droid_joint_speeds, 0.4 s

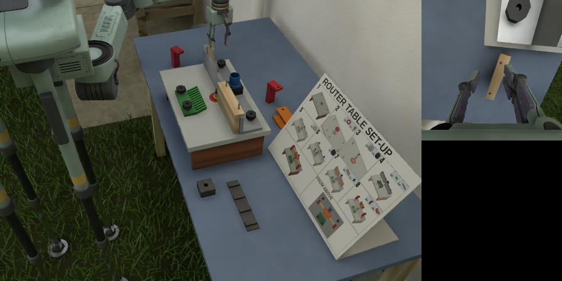R joints -74 102 81 89 78 99 68, 707 257 170, 0 0 -100, -100 -8 0, 48. Torso joints 613. Base. Camera 249 -1058 1030, 22 67 -71, 95 -30 1

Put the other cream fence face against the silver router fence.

[-0.17, -0.13, 0.06, 0.00, 0.14, -0.07, 0.69, 0.60, 0.000, 0.000, 0.000, 0.000]
